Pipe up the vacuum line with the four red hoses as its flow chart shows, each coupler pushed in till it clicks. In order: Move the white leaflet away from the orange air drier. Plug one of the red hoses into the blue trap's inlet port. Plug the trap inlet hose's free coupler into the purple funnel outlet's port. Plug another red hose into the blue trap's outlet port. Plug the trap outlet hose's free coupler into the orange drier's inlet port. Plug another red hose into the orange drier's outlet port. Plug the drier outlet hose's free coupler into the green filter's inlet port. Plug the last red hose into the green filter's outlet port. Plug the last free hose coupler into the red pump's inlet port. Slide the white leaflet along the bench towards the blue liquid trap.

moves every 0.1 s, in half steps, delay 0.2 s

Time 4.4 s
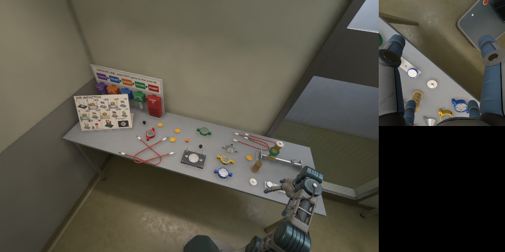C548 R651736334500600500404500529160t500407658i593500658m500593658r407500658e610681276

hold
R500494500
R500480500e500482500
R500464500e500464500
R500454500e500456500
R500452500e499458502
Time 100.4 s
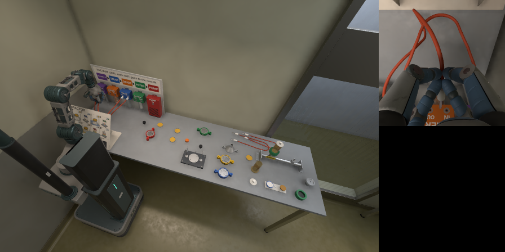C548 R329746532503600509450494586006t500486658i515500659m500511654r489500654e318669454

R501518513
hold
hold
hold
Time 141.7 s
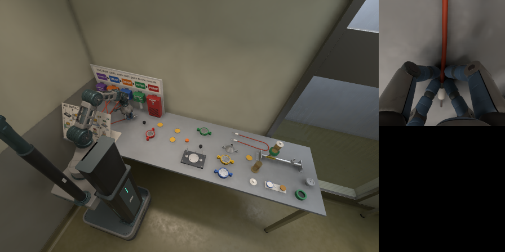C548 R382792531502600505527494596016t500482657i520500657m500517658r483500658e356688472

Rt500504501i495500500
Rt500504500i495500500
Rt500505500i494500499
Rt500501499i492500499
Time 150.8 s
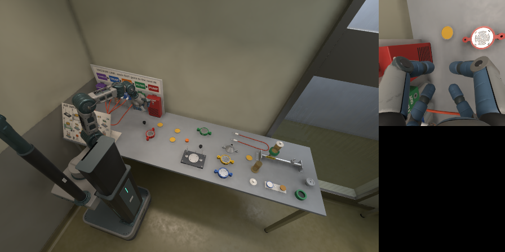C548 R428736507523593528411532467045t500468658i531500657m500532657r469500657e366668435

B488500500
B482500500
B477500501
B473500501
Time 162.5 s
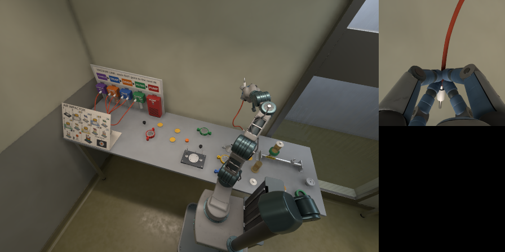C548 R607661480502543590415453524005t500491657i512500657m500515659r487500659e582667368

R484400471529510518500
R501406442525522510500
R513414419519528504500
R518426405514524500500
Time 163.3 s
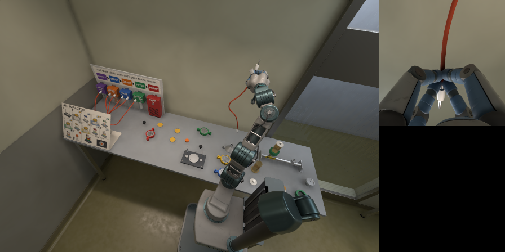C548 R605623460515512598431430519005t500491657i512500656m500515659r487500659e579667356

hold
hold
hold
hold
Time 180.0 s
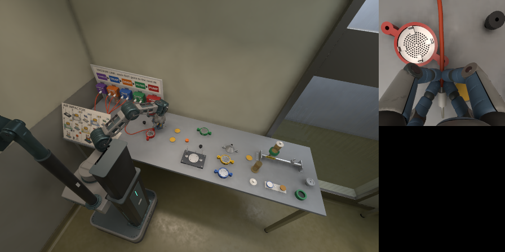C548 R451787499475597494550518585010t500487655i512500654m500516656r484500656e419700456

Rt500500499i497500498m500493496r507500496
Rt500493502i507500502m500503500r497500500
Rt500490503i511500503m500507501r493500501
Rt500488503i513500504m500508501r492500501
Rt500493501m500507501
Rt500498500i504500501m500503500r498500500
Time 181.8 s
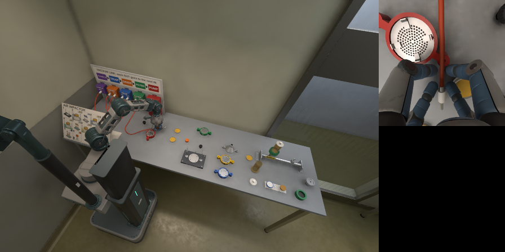C548 R451789499495600499550503587028t500476657i524500658m500524658r477500657e405693457

R500494500t500505500m500495500r504500500
Rt500505500i494500500m500495500r505500500
Rt500505500i494500500m500495500
Rt500506500i494500499m500495500r502500500
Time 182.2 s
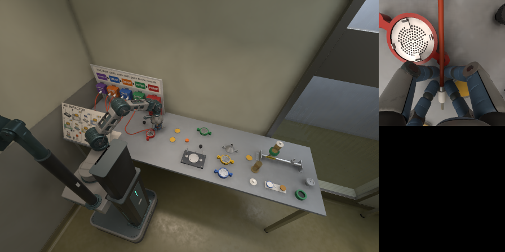C548 R451788499496600499550503587019t500481658i518500658m500519658r480500657e405693457

R500498500t500505499m500499499r500500499
R500496500t500511495i484500492m500485493r515500493
R500490500t500520488i470500482m500472483r529500484
R500478500t500527482i461500471m500462473r538500474
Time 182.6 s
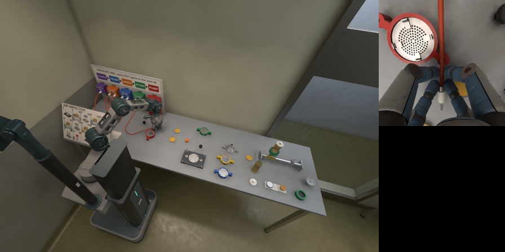C548 R451788499495600499550504587015t500483659i517500659m500518658r481500658e405693457

R497462500500494500500t500526483i462500472m500464474r536500475
R490442503500480500500t500520488i468500479m500471481r529500482
R480428508501462498500t500514492i476500486m500480488r521500488
R466424513503446495500t500511494i481500489m500484491r517500491
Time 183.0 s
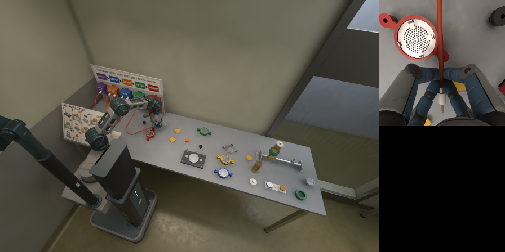C548 R451782499496600498547503588008t500486657i515500658m500513657r485500656e404691456

R455430519505436493500t500513493i479500488m500482489r519500490
R448440522506432492500t500515492i475500485m500478487r522500488
R447448524507432490500t500518490i472500482m500475484r526500485
R449450523507434493500t500520488i469500479m500472481r529500482
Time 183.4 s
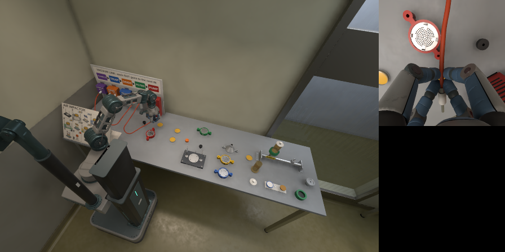C548 R443766503500600501507499600009t500486657i515500658m500514657r484500657e395683454

R453454521508440496500t500522486i466500476m500469478r532500479
R461462517507450497500t500524485i463500473m500466475r535500476
R473474510506464499500
R487488505t500520488i468500479m500472481r529500482
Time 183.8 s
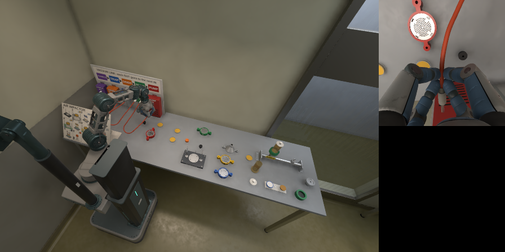C548 R433756507503600508461494592008t500486657i515500658m500513657r485500657e385677449

Rt500514492i476500486m500480488r521500488
Rt500511494i481500489m500484491r517500491
R501500498500500500500
hold
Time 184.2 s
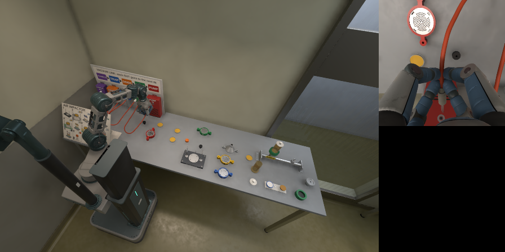C548 R430754509503599510451493587009t500486657i515500658m500514657r485500657e383675448

R500500500
R500500503
R505506518497502500500
R511512537497506500500
R514512546497506500500
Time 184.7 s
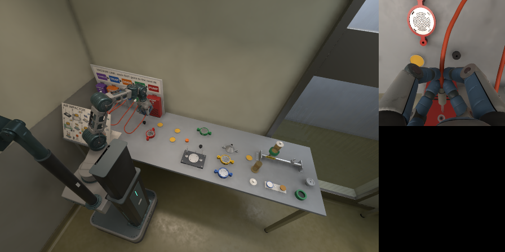C548 R430754509503599510451493587009t500486657i515500658m500514657r484500657e383675448

R513508544497504500500t500513493i479500488m500482489r519500490
R510504534t500512494i480500489m500484491r517500491
R506502526500502500500
R505498521
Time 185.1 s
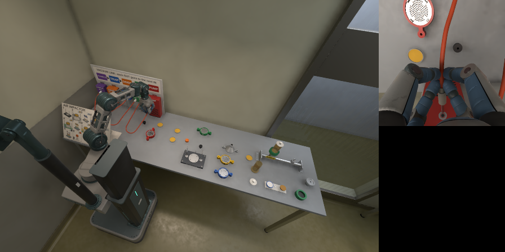C548 R433756517503600507454495589009t500486657i515500658m500514657r485500657e388681455

R506496519
hold
R501498506
Rt500514493i477500487m500480489r520500489
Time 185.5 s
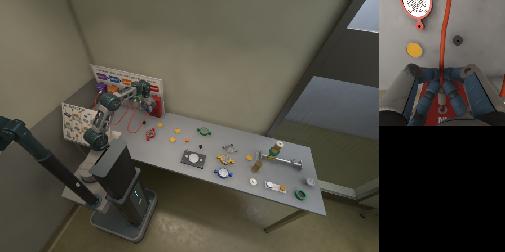C548 R434756522503600507455495589009t500486657i515500658m500514657r485500657e391684459

Rt500516491i473500484m500477486r524500487
Rt500519489i470500481m500473483r527500484
R502500511t500522486i465500476m500469478r532500479
R506498523t500524485i463500473m500466475r535500476
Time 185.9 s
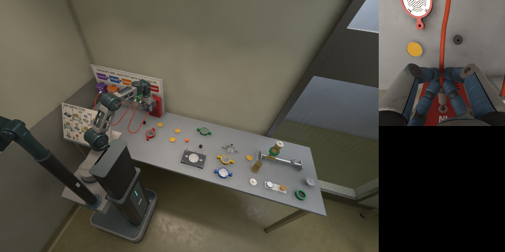C548 R434756522502600507455495589009t500486657i515500658m500513657r485500657e391684459

R510496534
R513496541
R511498540r534500476
R511500540
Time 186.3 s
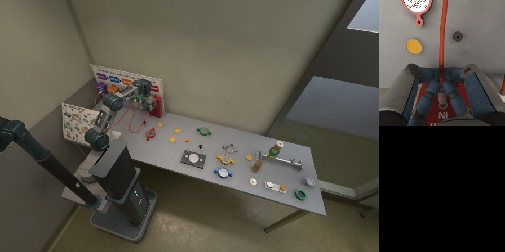C548 R435755525502600506456496589008t500486657i515500658m500513657r485500656e393687462

R508500530
R508498530
R506498526
R504498512
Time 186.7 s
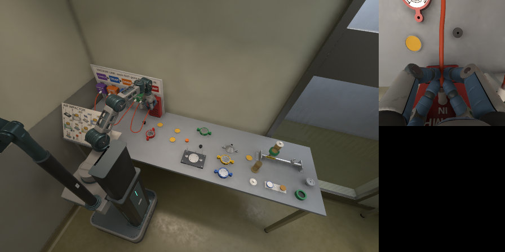C548 R436755528501600505456496589008t500486657i515500658m500513657r485500656e396691465

R499498502
R496498492
R496498488
R497498490
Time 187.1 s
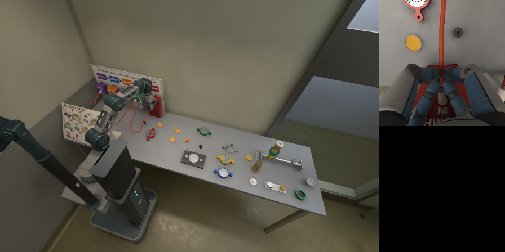C548 R436755527502600507455495589008t500486657i515500658m500513657r485500656e395689463

R497502493t500522486i466500476m500469478r531500479
Rt500524485i463500473m500467475r534500476
R499500492
hold
R499500494t500522486i465500475m500469477r532500478
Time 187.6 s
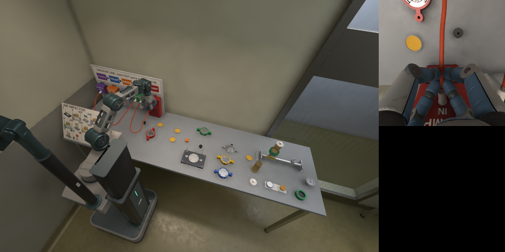C548 R435755527503600508455494589008t500486657i515500658m500513657r485500656e393687462

R501500498t500509492i481500486m500484488r518500488
R500500500500500500500t500491499i504500497m500506498r495500498
R500496497t500483501i516500500m500518501r484500501
R499490494t500480502i519500501m500521502r481500502
R499482492t500482502i521500502m500521502r481500503
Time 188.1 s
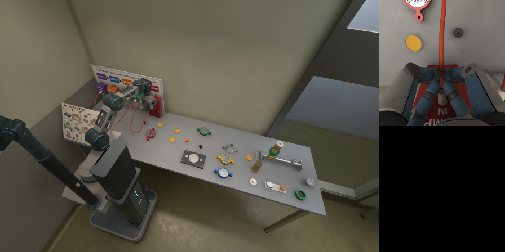C548 R436755527503600508455494589008t500486655i515500656m500513655r485500655e393687462

R496474488t500494501i509500501m500508501r493500502
R494466481t500501500i501500500m500501500r499500500
R482456477500498500500m500497500r503500500
R460446474501496498500
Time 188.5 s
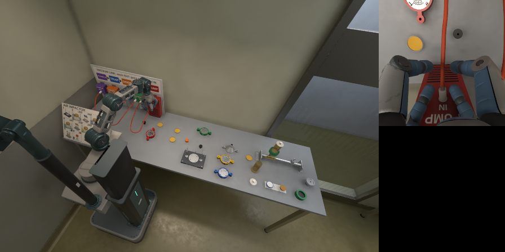C548 R435751525503600508455494589051t500465657i534500657m500535657r466500657e393685460

R431446473501494498500t500501500
R406452473506494499500i499500500
R391462474510494500500
R382472476513496499500
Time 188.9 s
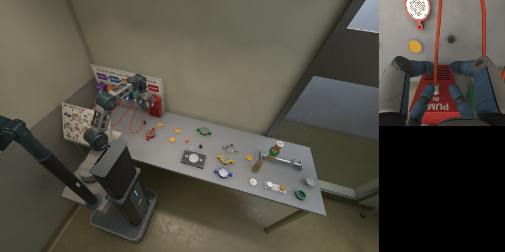C548 R427741520504600509452494588045t500468657i532500657m500532657r468500657e385678454

R378478478513498499500
R380480479510498500500
R381478478506498502500
R382476476506498502500
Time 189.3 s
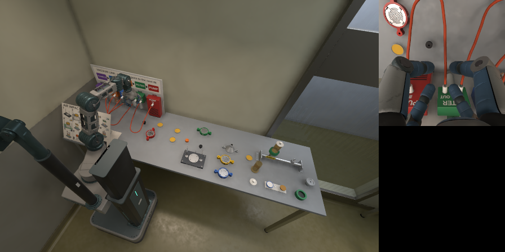C548 R402734515504598519450486585044t500468657i532500657m500532657r469500657e365669439

R384474474
R383474472500498503500
R382472473500498503500
R385470473500498503500
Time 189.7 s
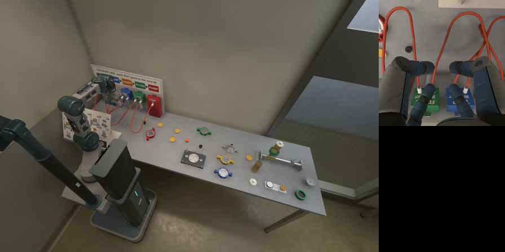C548 R377729509504597524449481584044t500468657i532500657m500532657r469500657e350667426

R384470470498498503500
R386472471495498504500
R384478470490498503500
R385488465487500501500
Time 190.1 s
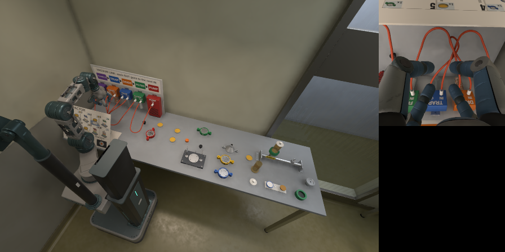C548 R351723502502597524448480583044t500468657i532500657m500532657r469500657e341667416

R393504464483500500500
R417526466476502500500
R449542472473502500500
R476544478482502502500
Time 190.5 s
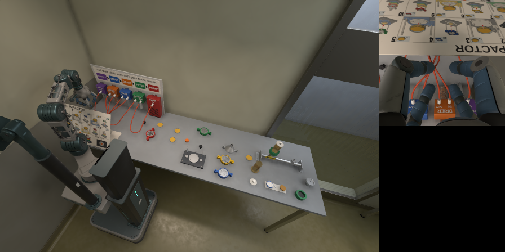C548 R327720494501599515448487584044t500469657i532500657m500532657r469500657e333667414

R491540481492500501500
R495534482496500502500
R496528488496500502500
hold
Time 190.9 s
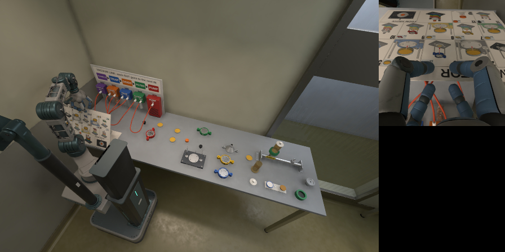C548 R320730489501600502449499586044t500469657i532500657m500532657r469500657e330667416

hold
hold
Rt500505500i496500500m500496500r505500500
hold
